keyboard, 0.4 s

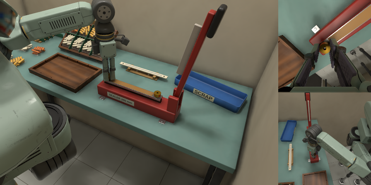R -108 482 696, 0 100 0, 38 0 -93, 24. Base. Camera 577, 2 64 77, 100 -3 0

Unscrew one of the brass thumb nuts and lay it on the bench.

> q48 x7
